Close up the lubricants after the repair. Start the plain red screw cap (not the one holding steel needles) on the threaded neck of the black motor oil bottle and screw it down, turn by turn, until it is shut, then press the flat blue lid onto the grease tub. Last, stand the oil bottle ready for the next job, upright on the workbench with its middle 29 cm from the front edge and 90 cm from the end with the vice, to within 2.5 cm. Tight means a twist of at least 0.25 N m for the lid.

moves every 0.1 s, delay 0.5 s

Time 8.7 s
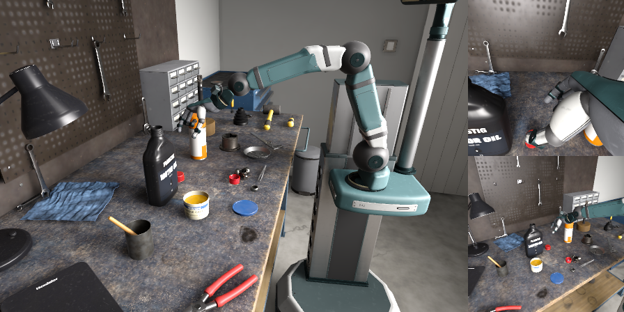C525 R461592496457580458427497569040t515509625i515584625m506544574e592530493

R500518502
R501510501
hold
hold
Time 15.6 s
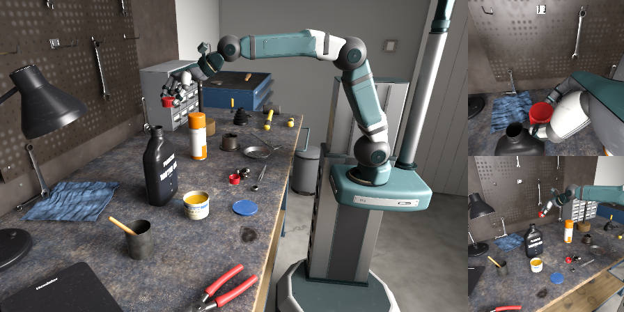C525 R452558478457575449424500565023t515521625i515573625m506545563e587526490

R487511479500497500500
R486513478500497500500i501492499
R488514480500497500500t500508499
R491514484500498500500
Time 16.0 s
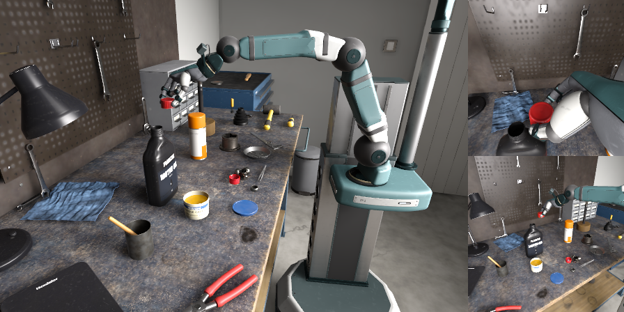C525 R451559477457575449423500564023t515521624i515573625m506545563e586527489

R495512491
R498512496
R500511499500500500500
R500510499
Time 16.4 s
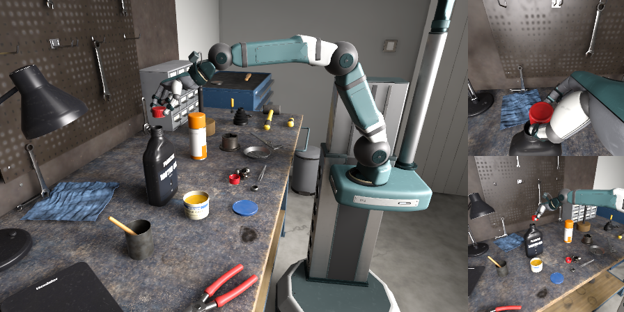C525 R446564468460575447420500560023t516521624i515574626m506545563e580529488

R500508500
R500508500
R500508500
R500507500
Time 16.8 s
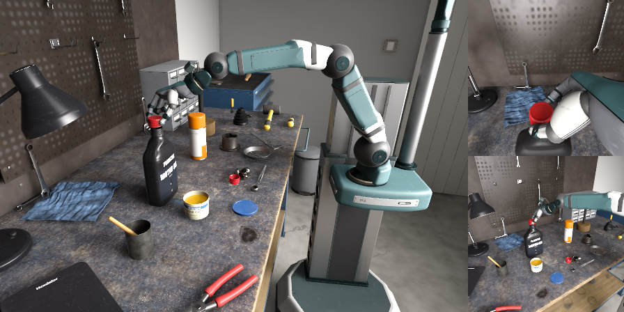C525 R444570465461575446419500559023t515521624i516573625m506545563e577531486

R500504500
R500502500
hold
hold
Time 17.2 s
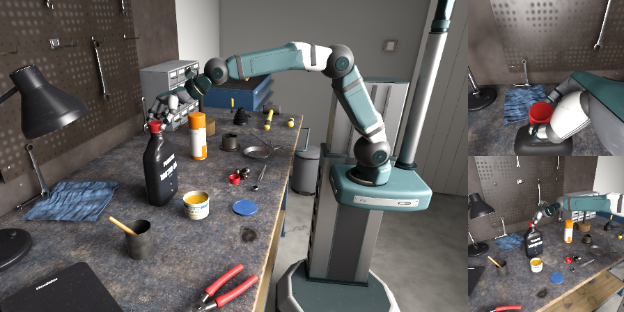C525 R444574465461575446419500559023t515521624i516573625m506545563e577531486

Rt501506499i500494499
Rt500502500i500498500
Rt500499500i500501500
Rt500497500i500503500
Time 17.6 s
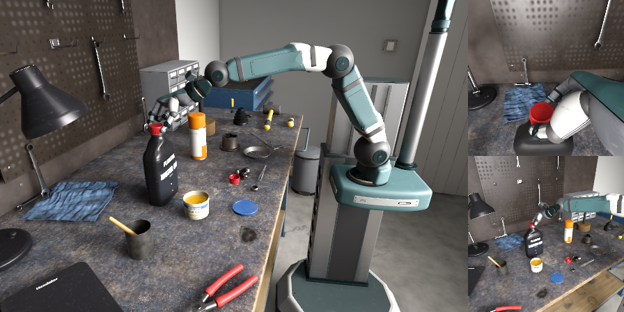C525 R444575465461575446419500559023t515521624i516573625m506545563e577531486

Rt500496500i500505500
Ri500503500
hold
Rm500499504
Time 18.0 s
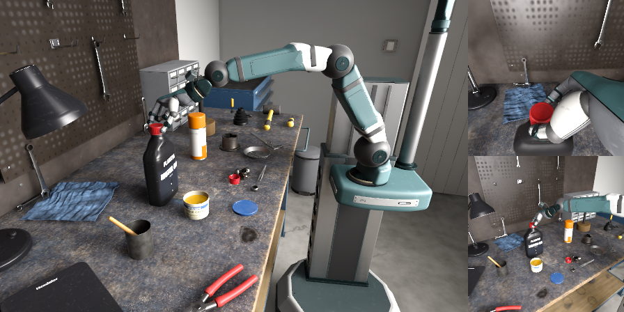C525 R444575465461575446419500559024t515520625i515573625m506545563e577531486

Ri500501500m500499507
Rm500498507
R500499500m500500506
Rm500500504
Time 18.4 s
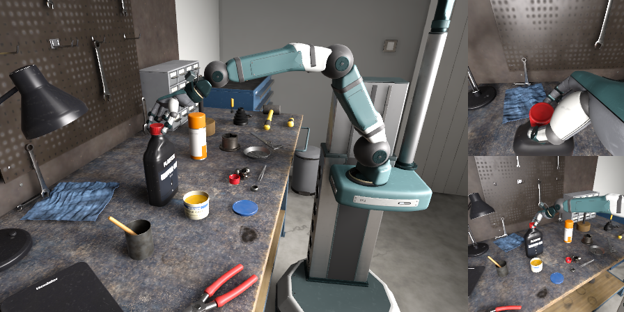C525 R444576465461575446419500559030t515516625i515577625m506545563e577531486

R500499500m500501503
R500499500502499499500
R499499500505496497500
R498499498513489493500
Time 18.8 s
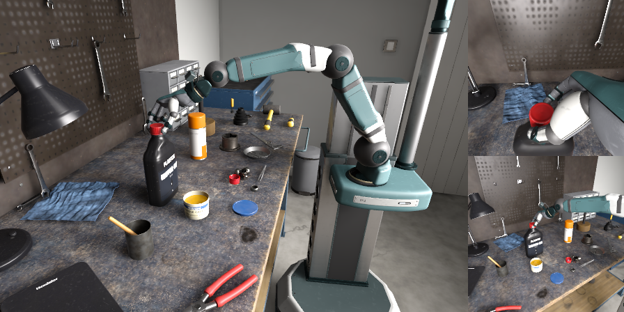C525 R444575465461575446419500559030t515516625i515578625m506543571e577531486

R496499497521482489500
R496498496526476488500
R496498496527472490500
R498498495526470494500
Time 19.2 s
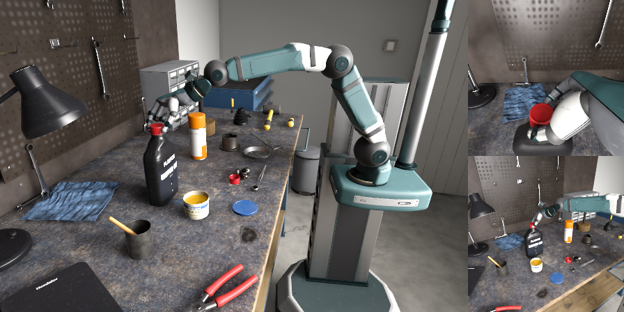C525 R444575465463576447418500558030t515516625i515578625m506544574e577532486

R499499495525468497500
R500499495525467500500
R500500494524467503500
R502500495524467506500
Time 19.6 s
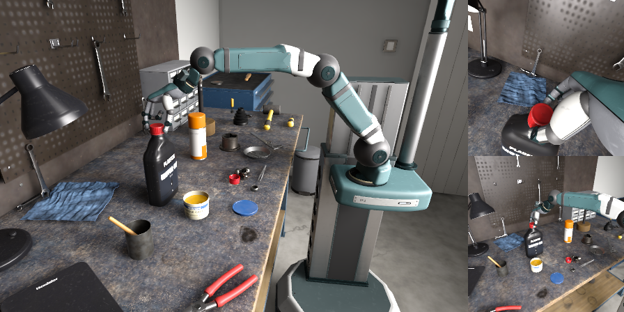C525 R443575465488594467405499532030t515515625i515578625m506544574e567538485

R503501496524468509500
R504501497523469513500
R505502496523471516500
R506502497523473519500
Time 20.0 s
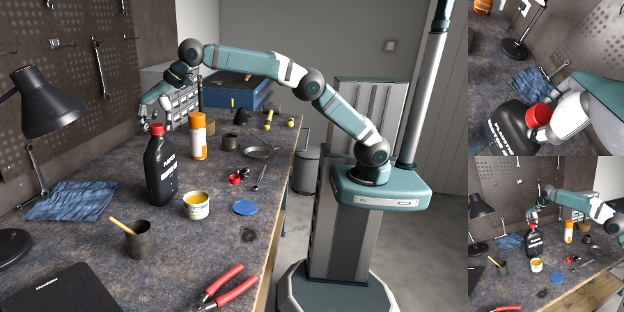C525 R443575464498600502401499484031t515515625i515578625m506544574e557548482

R505503498522477521500
R504502499516484517500
R503501499510491511500
R501501499504496505500
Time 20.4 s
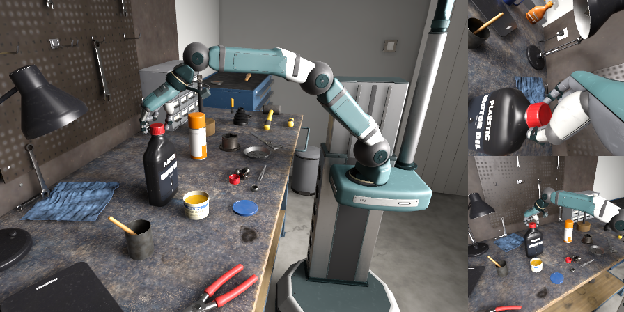C525 R443575464475592531420498441031t515515625i515578625m506544574e562543481

hold
R500501500500500500500
hold
Rt500505500i500495500
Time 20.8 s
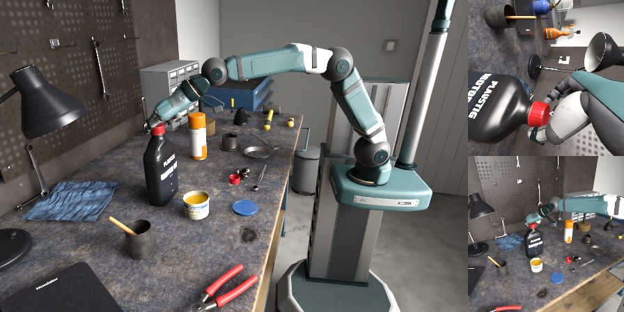C525 R444575463443570542441500419031t515515625i515578625m506544574e575533482

hold
Rt500505500i500495500
Rt500499500i500495500
Ri500495500
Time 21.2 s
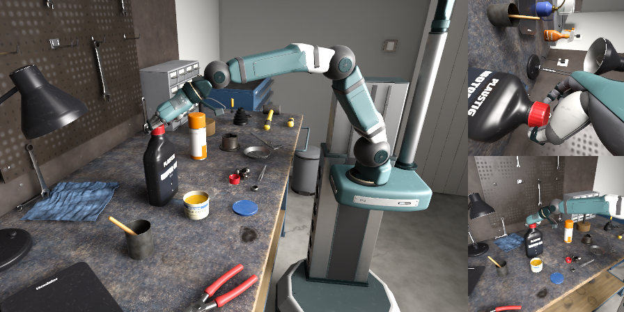C525 R444575463440568542442500418031t515515625i515578625m506544574e577532482

Ri500495500
Rt500506499i500498499
Rt500509499i500496499m500500497
Rt500508499i500495499
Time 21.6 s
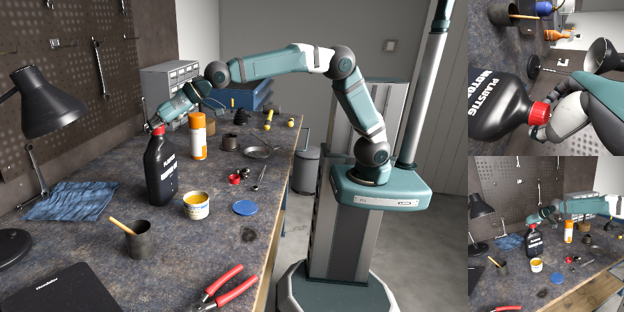C525 R444575463440568542442500418026t515518625i515573625m506544574e577532482

R499499500497502497500i500494499m500500497
R498499500494505493500m500500497
R497499500488511487500i501494499m500500497
R496498501483517482500m500500497
R495498502480522481500
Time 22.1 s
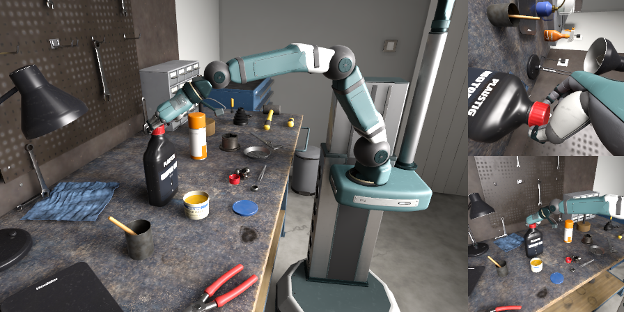C525 R444576463440568542442500418025t515518624i515571625m506544573e577532482

R495499502479525483500t502507499m500500497
R496499503479526486500
R496500503479528488500
R497500503479529491500
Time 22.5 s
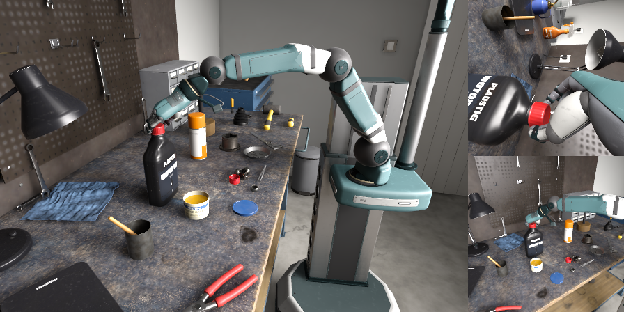C525 R444575463451577540435499424024t514518624i515571625m506544569e573534482

R498501503479529494500
R499501504479530497500
R500501504478530499500
R501501503478529502500
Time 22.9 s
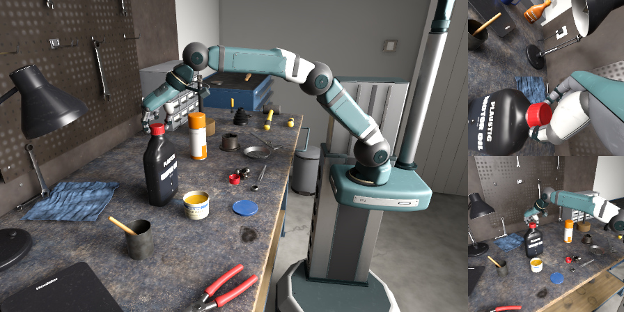C525 R443575464485596524413499451024t514518624i515570625m506544566e560544481

R502502503477528504500
R503502504476527507500
R503503504475526510500
R504504503475523513500
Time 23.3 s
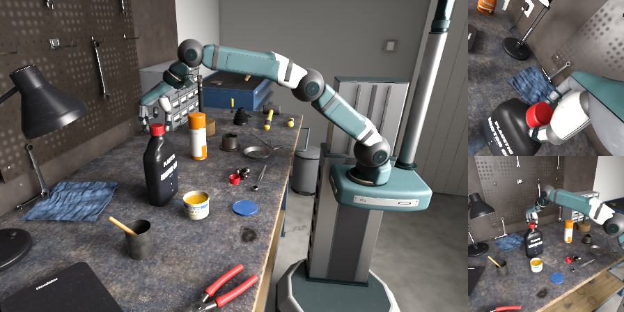C525 R443575464499600496400499493024t514518624i515570625m506544565e557548483

R504504503476519514500t503507499i500495499
R503503502482513511500
R502503502489508507500
R500502501495504503500
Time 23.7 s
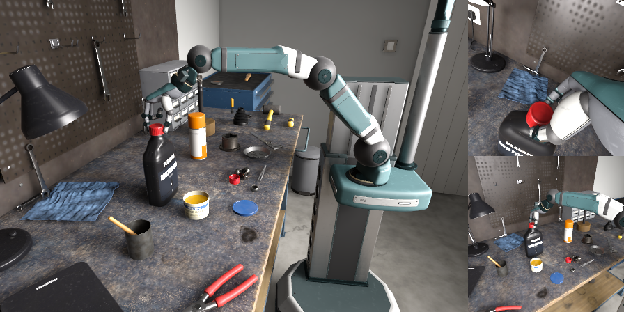C525 R443576464486592465406499535024t514518624i515570625m506544565e567538485

R500501500498501501500
R499500499
hold
Rt502504500i501496500
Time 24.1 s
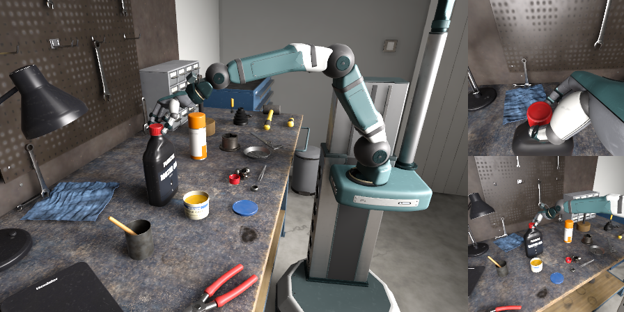C525 R444576465458572445420499560024t515519624i515571625m506544565e578531486

Rt500501500i500498500
Rt500499500i500501500
Rt500497500i500503500
Rt500496500i500504500
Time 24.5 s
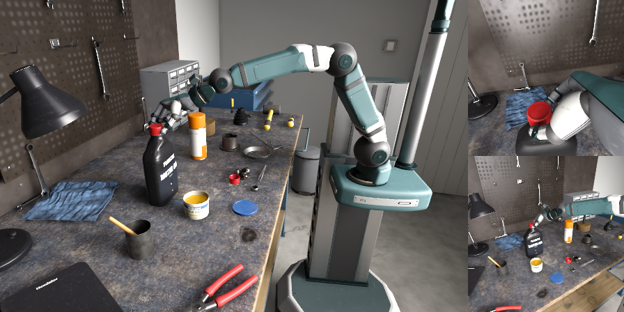C525 R444576465453568443422500563024t515519624i515571625m506544565e579530487

hold
Rt500499500i500504500m500500503
Rm500500506
Rt501501500m500500506
